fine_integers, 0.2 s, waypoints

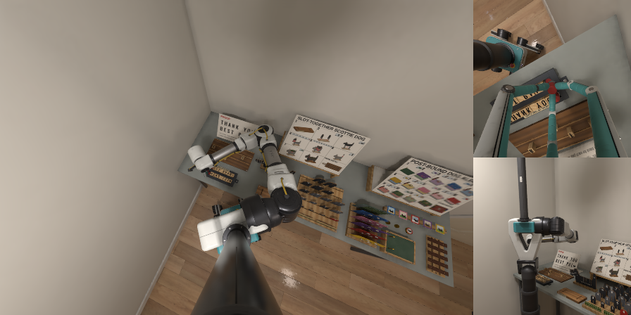R 398 80 77, 0 0 -100, 99 -16 0, 14, tips 0 -13 198, 12 7 199, -12 8 198. Base. Camera 30 -23 1144, 34 -11 -93, -31 -95 0
39805,7954,7717,23892,20394,87,1429,0,-1298,19761,1151,680,19884,-1204,768,19846,0,0,0

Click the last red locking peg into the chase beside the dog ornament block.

39190,7311,6833,24199,20082,-36,2496,0,1003,18859,-2072,-1200,18223,1898,-1152,18268,-7,34,-3
